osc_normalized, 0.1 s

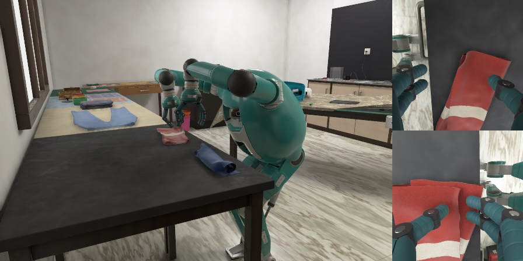R 421 -102 872, -15 -1 -99, -99 3 15, 24, tips 0 -21 146, 12 20 146, -12 19 147. L 431 131 924, 7 0 -100, 100 0 7, 84, tips 0 52 145, 12 -49 146, -12 -50 146. Base. Camera 889 1279 1188, -38 -90 -24, -92 39 -2

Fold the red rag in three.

[-0.002, 0.000, -0.024, 0.000, 0.000, 0.000, 0.62, 0.000, 0.000, 0.000, 0.000, 0.000, 0.000, 0.000, 0.000, 0.000, 0.000, 0.000, 0.000, 0.000, 0.000, 0.000, -0.34, 0.000, 0.000, 0.000, 0.000, 0.000, 0.000, 0.000, 0.000, 0.000, 0.000, 0.000, 0.000]
